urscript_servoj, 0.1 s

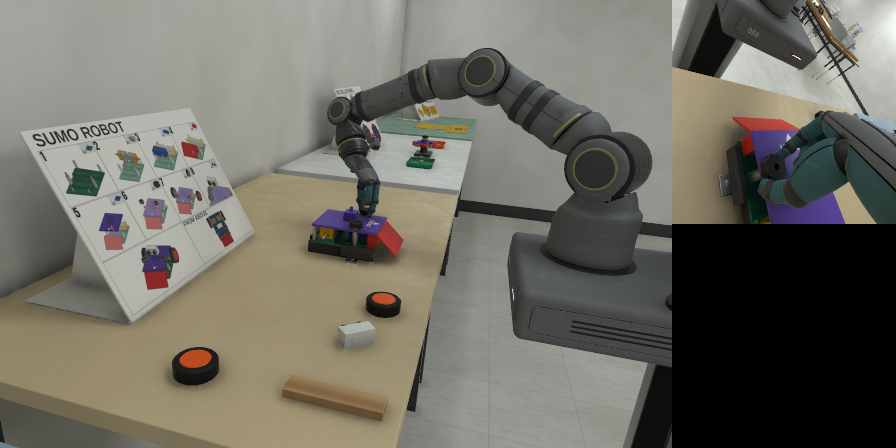R joints 31 55 19 61 5 97 -146, 475 -113 79, 0 0 -100, -64 77 0, 16, tips 13 19 104, 13 59 105, 5 37 62. Torso joints 498. Base. Camera 263 868 378, 26 -91 -32, -96 -29 5
servoj([0.5459, 0.9647, 0.3358, 1.0644, 0.0802, 1.6871, -2.5479])
rq_move(205)
set_thumb([0.013, 0.019, 0.104])
set_index([0.013, 0.059, 0.105])
set_middle([0.005, 0.037, 0.062])
set_torso([0.498])
set_base([0.000, 0.000, 0.0000])

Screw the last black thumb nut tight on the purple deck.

servoj([0.5597, 0.9522, 0.3342, 1.0879, 0.1078, 1.6592, -2.5082])
rq_move(221)
set_thumb([0.013, 0.022, 0.104])
set_index([0.013, 0.054, 0.105])
set_base([0.000, 0.000, 0.0001])
